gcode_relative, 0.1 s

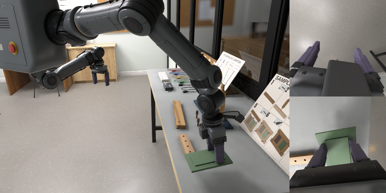R 130 -756 86, 8 -13 -99, -81 -59 1, 61. L 533 102 113, 0 0 -100, 0 -100 0, 94. Base. Camera -568 -884 578, 80 47 -37, 50 -87 -4

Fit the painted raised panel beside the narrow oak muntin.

T1 G91 G1 X19.5 Y5.5 Z16.4 A-3.5 B-2.8 C-0.1 S51.7
